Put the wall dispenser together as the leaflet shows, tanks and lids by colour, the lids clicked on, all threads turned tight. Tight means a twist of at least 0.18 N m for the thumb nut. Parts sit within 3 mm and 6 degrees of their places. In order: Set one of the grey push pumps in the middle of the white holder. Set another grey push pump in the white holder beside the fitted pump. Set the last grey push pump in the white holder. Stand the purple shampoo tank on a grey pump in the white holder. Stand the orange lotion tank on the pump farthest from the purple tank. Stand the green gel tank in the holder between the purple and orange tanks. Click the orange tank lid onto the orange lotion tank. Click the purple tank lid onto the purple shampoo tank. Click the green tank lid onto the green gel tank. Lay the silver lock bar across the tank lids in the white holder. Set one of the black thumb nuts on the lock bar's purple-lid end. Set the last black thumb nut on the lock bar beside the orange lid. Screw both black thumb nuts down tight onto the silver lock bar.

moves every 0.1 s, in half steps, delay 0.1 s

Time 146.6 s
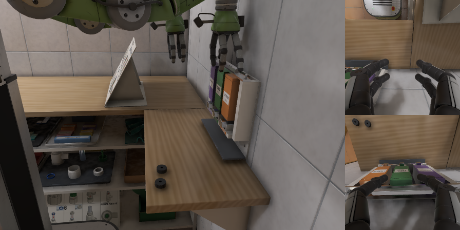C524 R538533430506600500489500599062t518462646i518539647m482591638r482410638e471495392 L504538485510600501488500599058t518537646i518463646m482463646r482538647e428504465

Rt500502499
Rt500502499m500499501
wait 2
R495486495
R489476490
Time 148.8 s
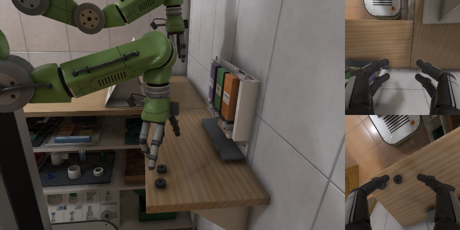C524 R491583386503600499537500593059t518465645i518539647m482589640r482411639e419531361 L504538485510600501488500599058t518537646i518463646m482463646r482538647e429504465

R491522491
hold
hold
R498498500
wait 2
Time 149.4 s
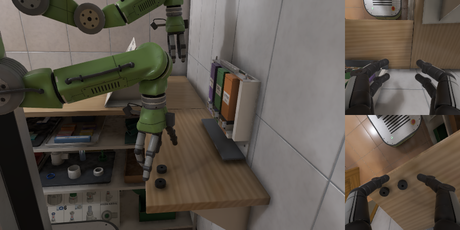C524 R490587384503600499539500592059t518465645i518539647m482589640r482411639e415532360 L504538485510600501488500599058t518537646i518463646m482463646r482538647e429504465

hold
R500498502
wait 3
Rt500509500i500489500m500490505r500510505
Rt500511500m500492504r500508504
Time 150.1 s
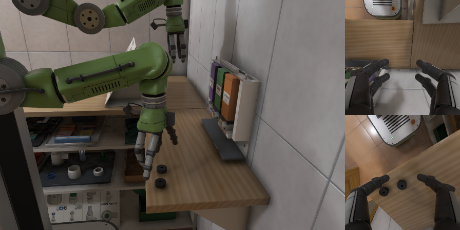C524 R490587385503600499539500592058t518465645i518539647m482588640r482411640e415532360 L504538485510600501488500599058t518537646i518463646m482463646r482538647e429504465

Ri500490500m500486507r500514507
Rm500486506r500514506
Rm500486506r500514506
Rt500499500m500485505r500515505
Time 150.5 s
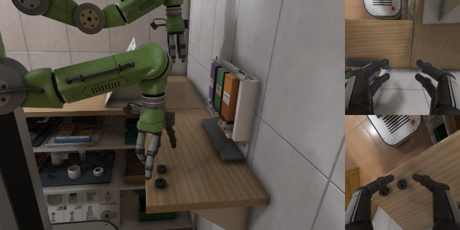C524 R490587385503600499539500592038t518475645i518529647m482575646r482424646e415532360 L504538485510600501488500599058t518537646i518463646m482463646r482538647e429504465

Rt500498501m500485504r500515504
Rt500497502m500485504r500515504
Rm500487502r500513502
Rm500490501r500510501
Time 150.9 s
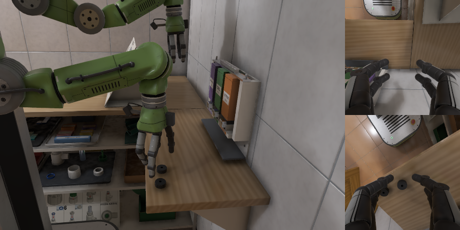C524 R490587385503600499539500592039t518474646i518528647m482558652r482442652e415532360 L504538485510600501488500599058t518537646i518463646m482463646r482538647e429504465

hold
Rm500495500r500506500
R498502498m500495500r500505500
R498518498m500495500r500505500
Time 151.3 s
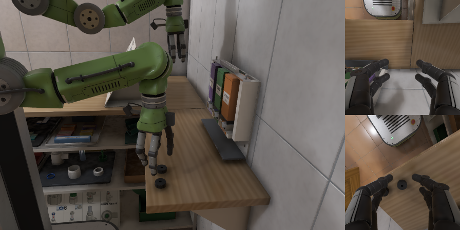C524 R490587385503600499539500592040t518472647i518528647m482548653r482452653e415532360 L504538485510600501488500599058t518537646i518463646m482463646r482538647e429504465

R498532498m500496499r500504499
R498534498m500496499r500504499
R498524500m500497499r500504499
R498512500m500496499r500504499
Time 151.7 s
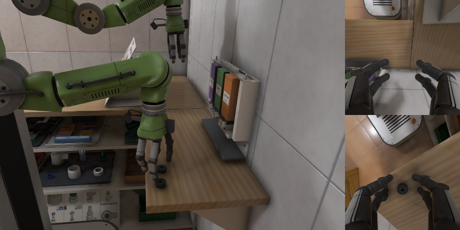C524 R490593384503600499539500592040t518472647i518528647m482542652r482458652e415532360 L504538485510600501488500599058t518537646i518463646m482463646r482538647e429504465

Rm500495499r500506499
R496506497500500500500
hold
Rm500499498r500502498
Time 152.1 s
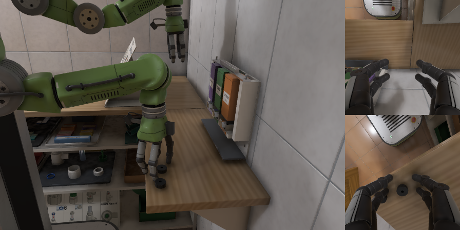C524 R490594384504600498539500592040t518472647i518528647m482540651r482459651e415533360 L503538485510600501488500599058t518537646i518463646m482463646r482538647e429504465

Rm500485499r500515499
Rm500486499r500514499
Rm500488500r500511500
R496504499m500499500r500501500
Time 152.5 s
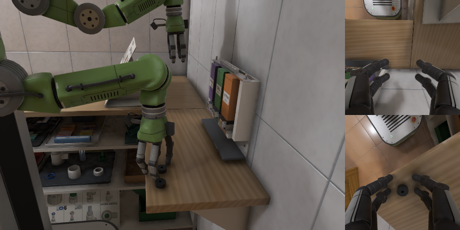C524 R490594384504600498539500592040t518472647i518528647m482532650r482467650e415533360 L504538485510600501488500599058t518537646i518463646m482463646r482538647e429504465

Rm500506501r500494501
Rm500509501r500492501
hold
hold
hold
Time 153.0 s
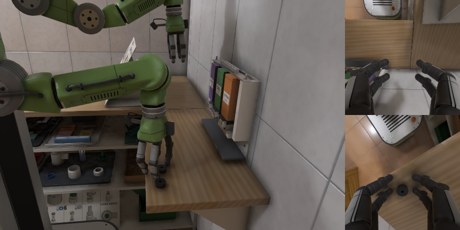C524 R490594385504600498539500592040t518472647i518528647m482533650r482467650e415533360 L504538485510600501488500599058t518537646i518463646m482463646r482538647e429504465

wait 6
Rm500499498r500501498
hold
hold
hold
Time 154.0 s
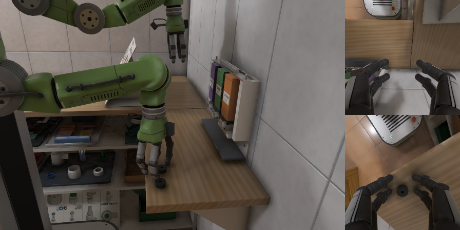C524 R490594384504600499539500592040t518472647i518528647m482533649r482467648e415533360 L504538485510600501488500599058t518537646i518463646m482463646r482538647e429504465

Rr500500499
Rm500500499
hold
hold
Rt500500499i500499500
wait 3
R498486500i500498499
R498472500
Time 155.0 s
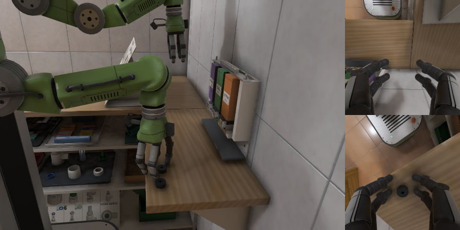C524 R490594384503600499539500592039t518472646i518527647m482533647r482468647e415533360 L504538485510600501488500599058t518537646i518463646m482463646r482538647e429504465

R500466500i500499500
R498472500i500501501
R498484500
Ri500501500
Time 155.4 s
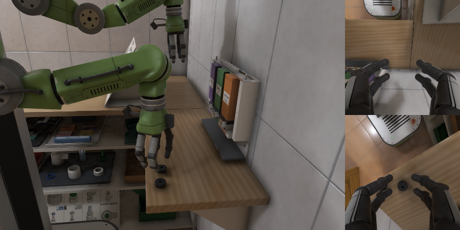C524 R490588384504600499539500592039t518472646i518527647m482533647r482468647e415532360 L504538485510600501488500599058t518537646i518463646m482463646r482538647e429504465

hold
hold
R498498500m500495499r500505499
hold
hold
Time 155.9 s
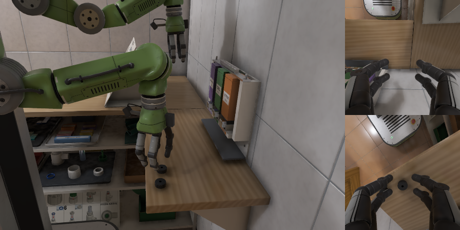C524 R490588384503600499539500592039t518472646i518528646m482531647r482470647e415532360 L504538485510600501488500599058t518537646i518463646m482463646r482538647e429504465

hold
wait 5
R500516498
R500530498
R498532500
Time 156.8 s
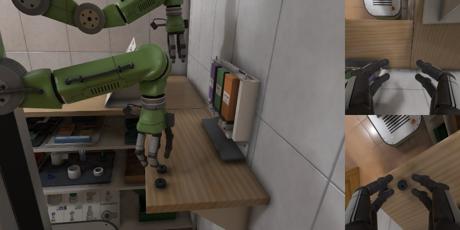C524 R490589384503600499539500592039t518472646i518528646m482528646r482472646e415532360 L504538485510600501488500599058t518537646i518463646m482463646r482538647e429504465

R498524500
hold
R498502500
R498500500
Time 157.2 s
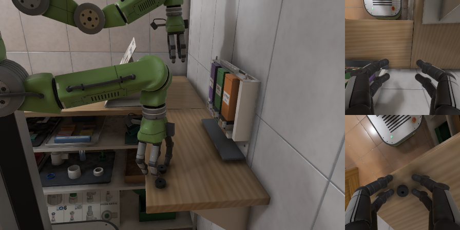C524 R490594384503600498539500592039t518472646i518528646m482528646r482472646e415533360 L504538485510600501488500599058t518537646i518463646m482463646r482538647e429504465

hold
Rm500492500r500508500
Rm500489498r500512497
Ri500501501m500487496r500513496
Rm500487496r500513496
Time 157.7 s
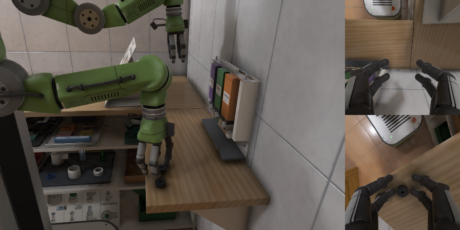C524 R490594384503600499539500592039t518472646i518528646m482523646r482478646e415533360 L504538485510600501488500599058t518537646i518463646m482463646r482538647e429504465

Rm500487495r500513495
Ri500502501m500487495
hold
hold
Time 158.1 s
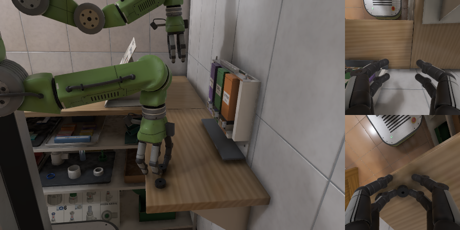C524 R490594384503600499539500592039t518472646i518528647m482519644r482482644e415533360 L504538485510600501488500599058t518537646i518463646m482463646r482538647e429504465

hold
Ri500503500
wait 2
R500482502
R505460511
R516438530500494500500i500498499
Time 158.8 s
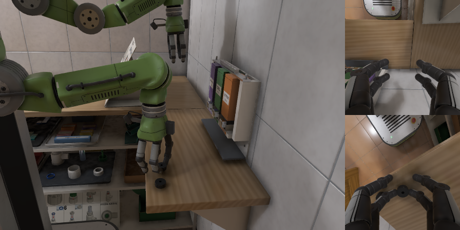C524 R490592385503600499539500592041t518472646i518530647m482519644r482482644e415533360 L504538485510600501488500599058t518537646i518463646m482463646r482538647e429504465

R529424554500488500500
R539414572500486500500i500498500
R544412580500484502500
R545410585500484502500
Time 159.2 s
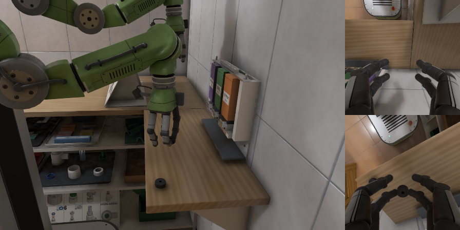C524 R498573399503600499530500596040t518472646i518528646m482519644r482482644e429529366 L504538485510600501488500599058t518537646i518463646m482463646r482538647e429504465

R545412585500484500500
R545412585500484500500
R545412585500482500500
R545412585502482500500
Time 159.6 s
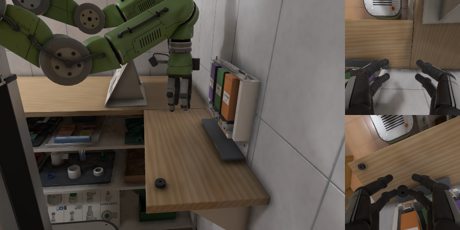C524 R507557415503600498519501598040t518472646i518528647m482519644r482482644e441522375 L504538485510600501488500599058t518537646i518463646m482463646r482538647e429504465

R545414585502482500500
R547416587502482498500
R551420589502482498500
R552426592502482500500
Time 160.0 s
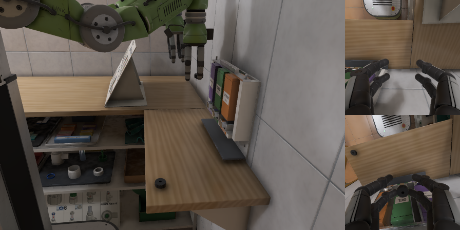C524 R518539434503600499506501600040t518472646i518528647m482519644r482482644e456507389 L504538485510600501488500599058t518537646i518463646m482463646r482538647e428504465

R554436594500482498500
R554448592502484498500
R551464585502484498500
R540480562503488496500
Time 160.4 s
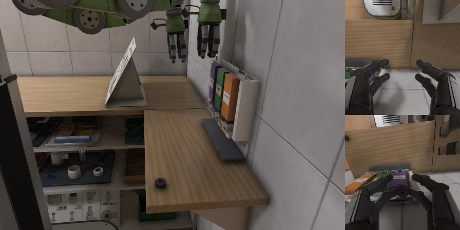C524 R531527456502600498492502600040t518472646i518528647m482519644r482482644e473485409 L504538485510600501488500599058t518537646i518463646m482463646r482538647e428504465

R525494540504492497500
R510500515
hold
R497502496
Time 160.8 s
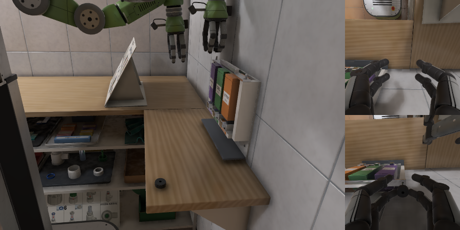C524 R535526462503600500488501599040t518472646i518528647m482519644r482482644e476480412 L504538485510600501488500599058t518537646i518463646m482463646r482538647e428504465

hold
hold
hold
R499500496
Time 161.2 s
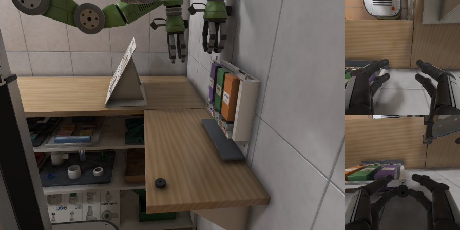C524 R534526462503600500488500599040t518472646i518528647m482519644r482482644e476481412 L504538485510600501488501599058t518537646i518463646m482463646r482538647e428504465

R499500494
hold
hold
hold
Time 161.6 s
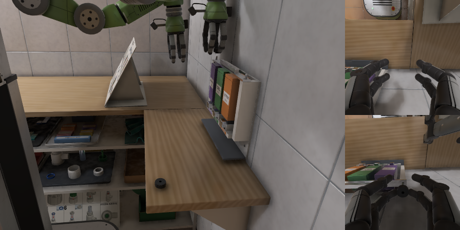C524 R535526462503600500488500599040t518472646i518528647m482519644r482482644e476481412 L504538485510600501488500599058t518537646i518463646m482463646r482538647e428504465

hold
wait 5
R497496496
hold
hold
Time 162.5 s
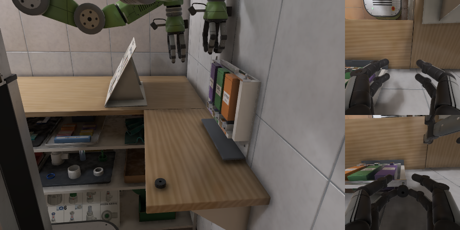C524 R535526462503600500488500599040t518472646i518528647m482519644r482482644e476481412 L504538485510600501488501599058t518537646i518463646m482463646r482538647e428504465

hold
R494500497
R494504497500498500500
R494508497
R497512496
R497514496
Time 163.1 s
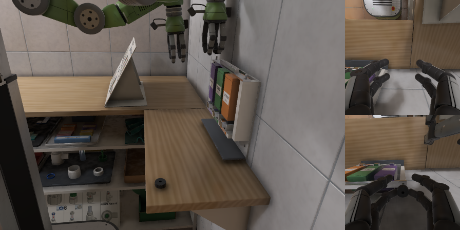C524 R534527462503600500487500599040t518472646i518528647m482519644r482482644e475483412 L504538485510600501488501599058t518537646i518463646m482463646r482538647e428504465

R499514496
R498512498
R496512497
hold
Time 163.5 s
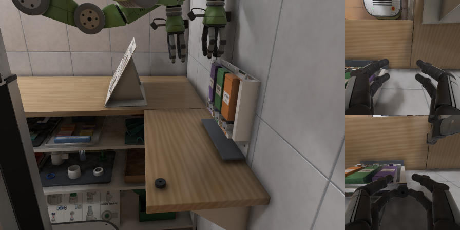C524 R534530462503600500487500599040t518472646i518528647m482519644r482482644e475484411 L504538485510600501488501599058t518537646i518463646m482463646r482538647e428504465

R497502496
hold
hold
Rt500504500i500495500m500505502r500495502
hold
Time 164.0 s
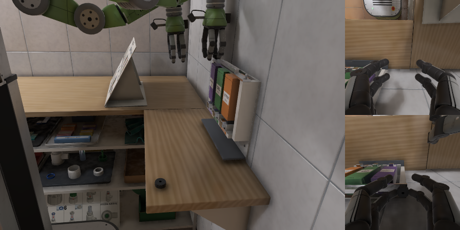C524 R534531462503600500487500599039t518472646i518528647m482519644r482482644e475484411 L504538485510600501488501599058t518537646i518463646m482463646r482538647e428504465

Rt500504500i500495500m500504502
Rt500501500i500497499m500499500r500501500
Rt500505499i500491497m500490498r500509498
R498498498t500501500i500499500m500499500r500500501
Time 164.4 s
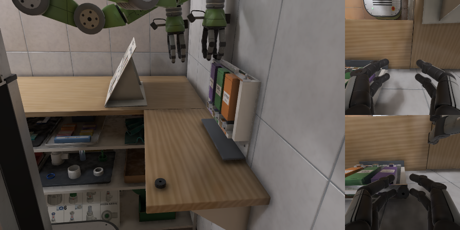C524 R534531462503600500487500599030t518477646i518523647m482523646r482478646e475485411 L504538485510600501488500599058t518537646i518463646m482463646r482538647e428504465

Rt500502500i500496500m500497500r500502500
Rt500499501i500504502m500501501r500497501
hold
Rr500497501
Ri500501500r500499500
hold
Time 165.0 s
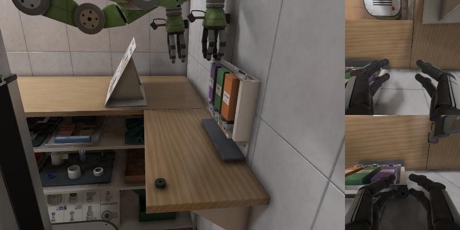C524 R534531462503600500487500599028t518478647i518522647m482522647r482478647e475484411 L504538485510600501488501599058t518537646i518463646m482463646r482538647e428504465

hold
R493482495t500495500i500505500m500505500r500495500
R483468488500498500500
R464474465500496498500
R445496440500494500500
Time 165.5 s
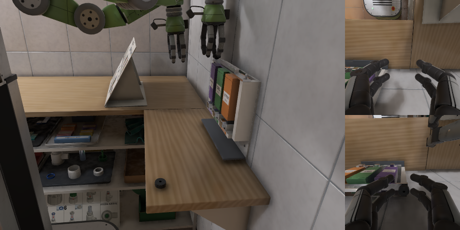C524 R531527459504600501486500599037t518473647i518526647m482526647r482474647e473487409 L504538485510600501488501599058t518537646i518463646m482463646r482538647e428504465

R453524413500500502500
R473546396498506502500
R493564388498510502500
R499572389498512502500
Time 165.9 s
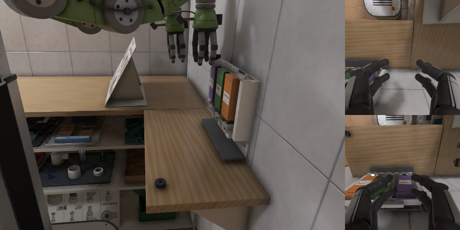C524 R524534442504600501488499599038t518473647i518527647m482527647r482473647e466498399 L503538485510600501488501599058t518537646i518463646m482463646r482538647e428504465

R493576388498514502500
R482576391498516502500
R469572395498514500500
R457570397500512500500
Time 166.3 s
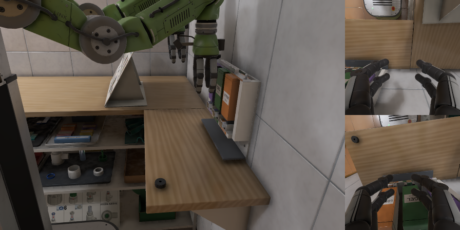C524 R523550419504600500498500600038t518473647i518527647m482527647r482473647e458512385 L504538485510600501488501599058t518537646i518463646m482463646r482538647e428504465

R449570398498512500500
R444568402498512502500
R438568405498510502500
R434566406498508500500
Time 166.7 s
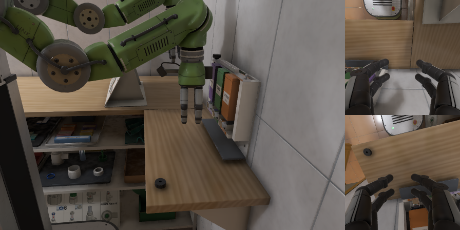C524 R511564398504600500506500600038t518473647i518527647m482527647r482473647e443524372 L503538485510600501488501599058t518537646i518463646m482463646r482538647e428504465

R432566406498506500500
R431564408500506500500
R433560414500506500500
R440556423498506500500
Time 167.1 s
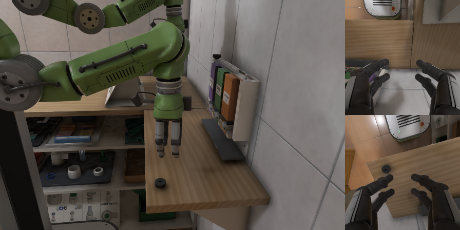C524 R495580376504600500512499599038t518473647i518527647m482527647r482473647e419531361 L504538485510600501488501599058t518537646i518463646m482463646r482538647e429504465

R457546446498504502500
R474534468
R488518486498502500500
hold
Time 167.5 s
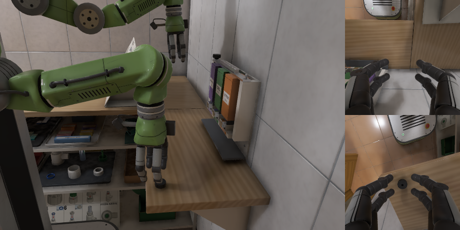C524 R489587368503600500514500599038t518473647i518527647m482527647r482473647e411532360 L504538485510600501488500599058t518537646i518463646m482463646r482538647e429504465

hold
hold
hold
hold
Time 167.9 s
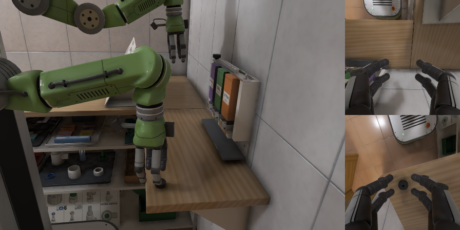C524 R489587368504600499514500599038t518473647i518527647m482527647r482473647e410532360 L504538485510600501488500599058t518537646i518463646m482463646r482538647e429504465

R500500502
hold
R500500502
hold
hold
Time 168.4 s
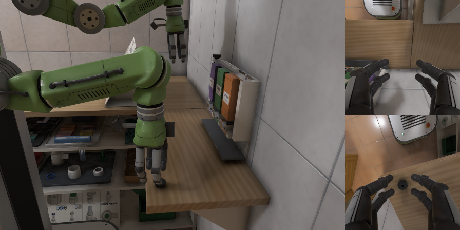C524 R489588369504600499514500599038t518473647i518527647m482527647r482473647e411532360 L504538485510600501488500599058t518537646i518463646m482463646r482538647e429504465

hold
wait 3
R498516500
R498532500
R498532500502498500500
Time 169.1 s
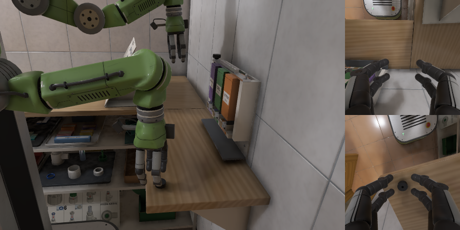C524 R489590369503600499514500599038t518473647i518527647m482527647r482473647e411532360 L504538485510600501488500599058t518537646i518463646m482463646r482538647e429504465

R498524500
R500512500
hold
hold
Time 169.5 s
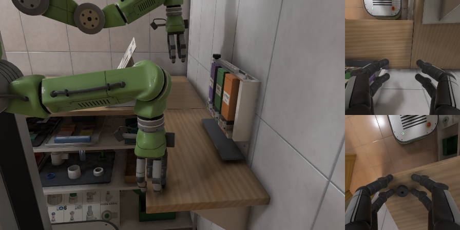C524 R489594369503600500513500599037t518473647i518526647m482527647r482473647e411533360 L504538485510600501488500599058t518537646i518463646m482463646r482538647e429504465

Rt500499500i500502500m500491500r500508500
Ri500503500m500487496r500513497
Ri500504500m500487496r500513496
Ri500504500m500487496r500513496
Rm500487495r500513495
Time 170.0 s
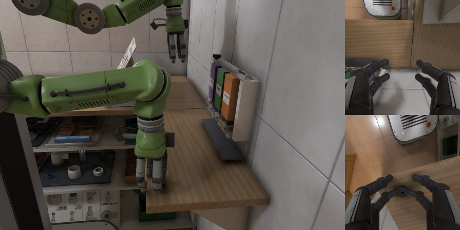C524 R489594369503600500513500599041t518472647i518529647m482519645r482481645e411533360 L504538485510600501488500599058t518537646i518463646m482463646r482538647e429504465

R498500500i500501500
Ri500499500r500513495
Ri500496500
Ri500494500
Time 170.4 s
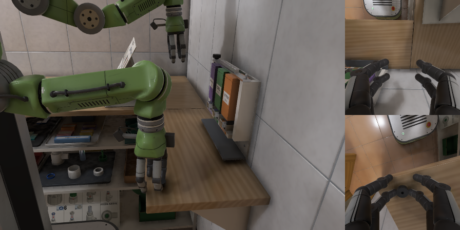C524 R489594369503600500513499599042t518472647i518530646m482518645r482481645e411533360 L504538485510600501488500599058t518537646i518463646m482463646r482538647e429504465

Ri500493500
hold
hold
R500482500
